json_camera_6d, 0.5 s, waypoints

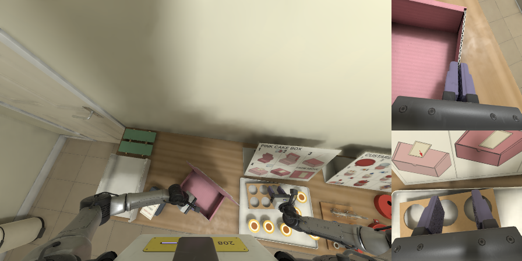R 465 349 770, 0 -44 90, 100 1 0, 46. L -7 438 745, 55 67 50, -63 72 -29, 3. Base. Head 0 69. Camera 931, 0 -36 -93
{"right": {"position": [0.465, 0.349, 0.770], "rotation": [0.009, -0.900, -0.437, 1.000, 0.011, 0.000], "gripper": 0.046}, "left": {"position": [-0.007, 0.438, 0.745], "rotation": [0.551, 0.154, -0.820, -0.629, 0.722, -0.287], "gripper": 0.003}, "base": [0.000, 0.000, 0.000], "head": [0.000, 1.200]}

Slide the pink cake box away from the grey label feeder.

{"right": {"position": [0.466, 0.349, 0.770], "rotation": [0.009, -0.900, -0.437, 1.000, 0.010, 0.000], "gripper": 0.046}, "left": {"position": [0.041, 0.439, 0.743], "rotation": [0.678, -0.064, -0.732, -0.290, 0.892, -0.347], "gripper": 0.000}, "base": [0.000, 0.000, 0.000], "head": [-0.001, 1.200]}
